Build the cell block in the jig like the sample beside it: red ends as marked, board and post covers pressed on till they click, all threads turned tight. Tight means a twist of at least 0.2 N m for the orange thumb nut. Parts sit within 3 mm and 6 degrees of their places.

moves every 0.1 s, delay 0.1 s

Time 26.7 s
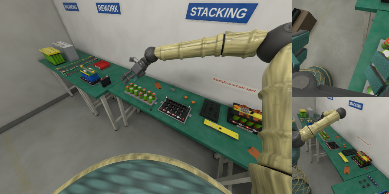C545 R476600390435575494539541582112e611524331

R546521509501499480500e503498498
R545519510502500481500e502498498
R543516511502500482500e501498498
R540512511502501483500e500498499
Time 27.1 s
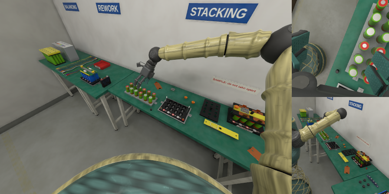C545 R496610393460591494547527584112e613524329

R537509510502502484500e501498499
R534507509502502485500e501499499
R530506508502502487500e500499499
R526504507502502489500e500499499
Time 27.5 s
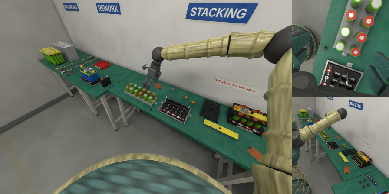C545 R514615398482598497554512583112e615524329

R522502506501501491500e501499499
R518501505501501493500e500499500
R513501504501501494500e500499500
R509501503501501496500e500500500
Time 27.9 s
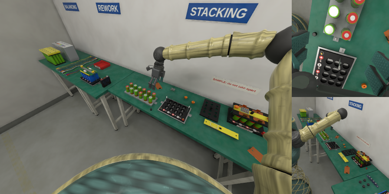C545 R524616400496600499557503582112e615524328

R504500501e499500500
R501499500500500499500e499499500
hold
R499500500
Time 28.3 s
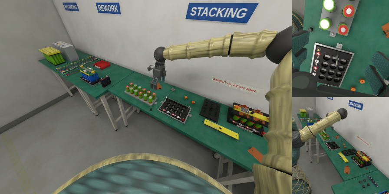C545 R527617401500600500557500582112e615524328

hold
R500502500500500500460
R499508500500500500460
R499516500500500500460
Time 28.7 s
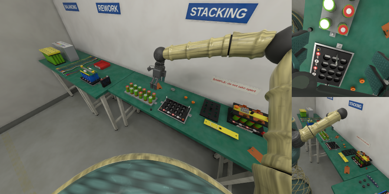C545 R527617401500600500557500582111e615524328

R498523501500500500460e498511506
R498527502500500500468e498515508
R499529502e497514508
R499529501e497513507
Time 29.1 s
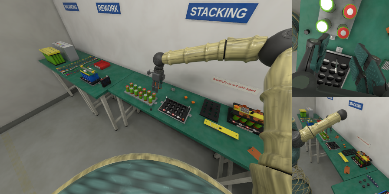C545 R526626402500600500557500582043e614528331

R498529500e498514507
R499528500e498514507
R500522501e498511505
R500515500
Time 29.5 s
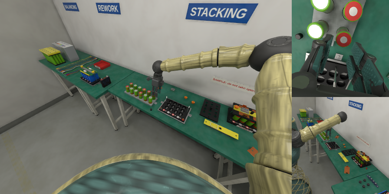C545 R526639402500600500557500582039e613534334

R500507499
hold
hold
R499499500500500500483
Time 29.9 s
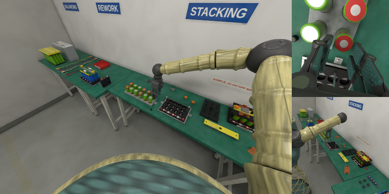C545 R526643402500600500557500582039e612536335

R499500500
R500500500
hold
hold
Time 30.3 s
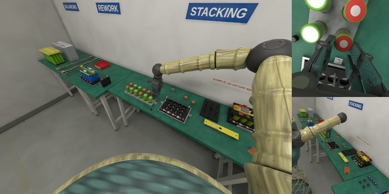C545 R526643402500600500557500582031e612536335

hold
R501492500501501500500
R503482499501503500500
R510472496500508500500e510485489
R517468493500513500500e515482485
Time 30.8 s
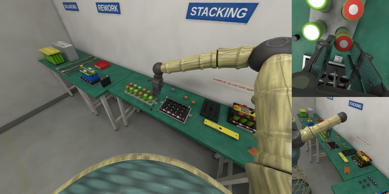C545 R527640402500600500559500581031e613534333

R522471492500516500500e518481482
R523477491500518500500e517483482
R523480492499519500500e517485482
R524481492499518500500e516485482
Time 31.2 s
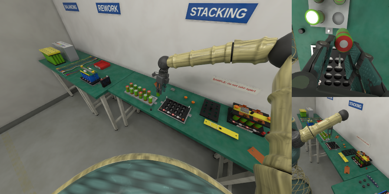C545 R534629399500600501574500568031e621526326

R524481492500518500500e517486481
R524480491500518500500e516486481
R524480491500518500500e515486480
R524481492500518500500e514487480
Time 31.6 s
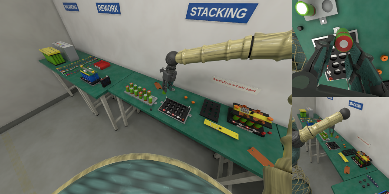C545 R545621395499600500590500544031e628520317

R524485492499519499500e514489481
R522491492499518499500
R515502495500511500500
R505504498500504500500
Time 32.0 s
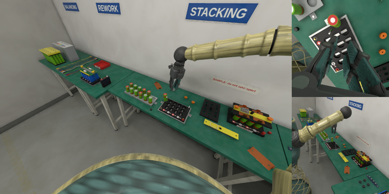C545 R556613391500600500599500514022e634515309

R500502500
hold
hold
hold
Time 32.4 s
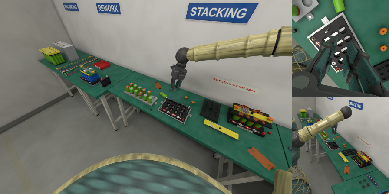C545 R558614390500600500599500510022e635515308

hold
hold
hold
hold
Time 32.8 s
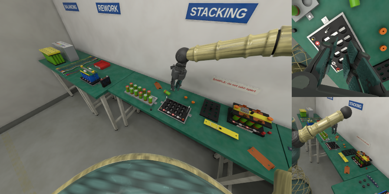C545 R558614390500600500599500511022e635515308

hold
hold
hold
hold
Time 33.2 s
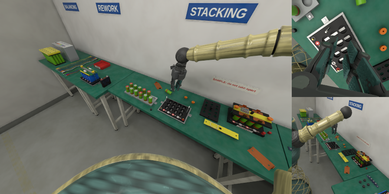C545 R558614390500600500599500511022e635515308

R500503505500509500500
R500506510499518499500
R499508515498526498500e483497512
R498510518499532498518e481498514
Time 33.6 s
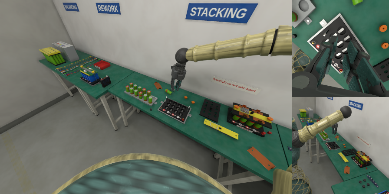C545 R558616393500600499600500497022e632514310

R500511519499534497500e478497515
R500511518499534497500e477497515
R499511518499534497500e476498515
R499511519500534496500e476499515
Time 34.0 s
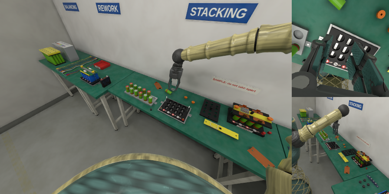C545 R558621401503600496586495449040e623513317

R500511519500534496500
R500512519500534496500
R500511519501534496500e474501514
R500511518501534495500e476503514
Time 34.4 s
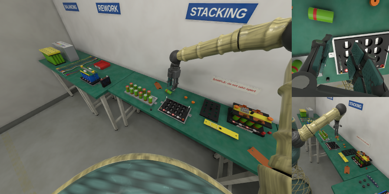C545 R558626409506600492548490413040e612513324

R500511518501534495500e474504515
R499511519501534495500e473504514
R499511519501534494500e473506514
R500511518502534494500e473507514
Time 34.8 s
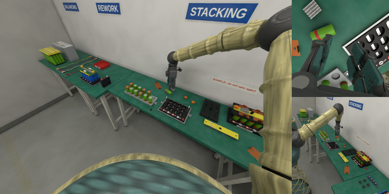C545 R558631418508599489497489401040e601515330

R500511518502534494500e473508513
R500511518502533493500e473511514
R500513518502532493500e474513514
R500515517503530494500e476514513
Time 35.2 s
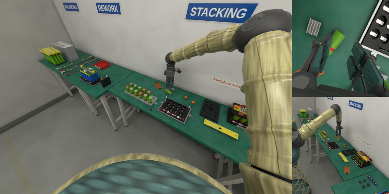C545 R559636426511598485447493415040e589519337

R500515511502519496500e484513509
R499512505501509498500e492509505
R500506501
hold
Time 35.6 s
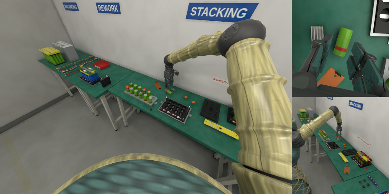C545 R559642431513598484423499436040e582524341

hold
R500500500
R500501500500500500505
R499504498501500500500
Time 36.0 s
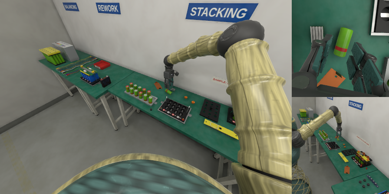C545 R559642431513598484423499436040e582525341

R498508496
R497511496501500500500
R498513497501500500500
R499514498
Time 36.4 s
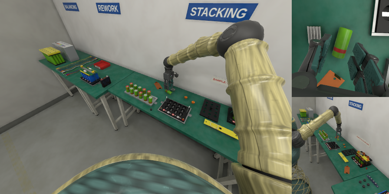C545 R558646430513598485423500436045e581525341

R500514499
R500514500e503509503
R500513500
R500512500
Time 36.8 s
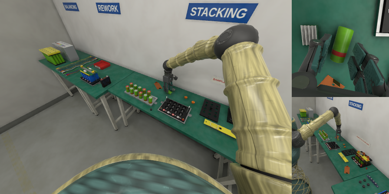C545 R558652429513598485423501436045e581528343

R499509500
hold
hold
R500500500500500500477
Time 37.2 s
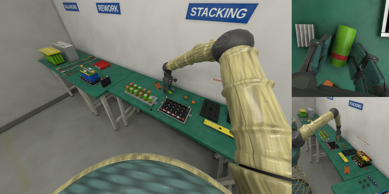C545 R558656429513598485423500436045e581531344

R500500500
hold
hold
hold
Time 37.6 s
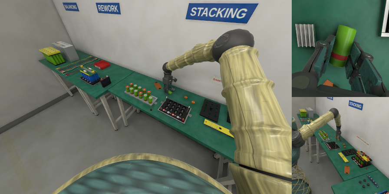C545 R558656429513598485423500436031e581531344

hold
R500491499501500501500
R500482499502499503500
R499478499504498508500
R497480500506497513500e535488486
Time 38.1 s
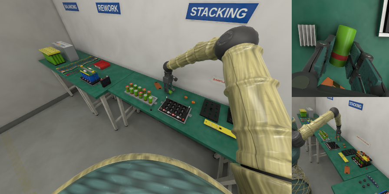C545 R558653429511599487424500436031e582528342

R497484500508496515500e544492484
R497489499509496516500
R497493499509496516500
R497495499510496516500
